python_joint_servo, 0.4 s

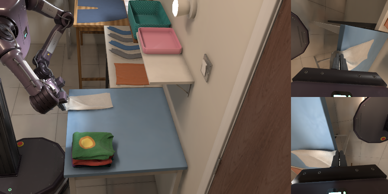R joints 46 37 -113 111 -13 -54 36, 273 -29 22, 30 24 -92, -95 8 -29, 2. L joints 52 25 -145 107 47 -69 7, 281 79 16, 59 -11 -80, 81 7 59, 2. Torso joints 829. Base. Camera 440 -1365 1203, 17 76 -63, 99 -14 9
right.servo_j([0.801, 0.646, -1.981, 1.943, -0.224, -0.940, 0.637])
right.gripper.move(0.002)
left.servo_j([0.914, 0.445, -2.535, 1.870, 0.822, -1.201, 0.125])
left.gripper.move(0.002)
torso.move(0.829)
base.move(0.000, 0.000, 0.000)

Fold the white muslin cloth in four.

right.servo_j([0.804, 0.646, -2.000, 1.942, -0.187, -0.937, 0.620])
right.gripper.move(0.003)
left.servo_j([0.842, 0.411, -2.562, 1.807, 1.090, -1.180, -0.078])
left.gripper.move(0.003)
torso.move(0.830)
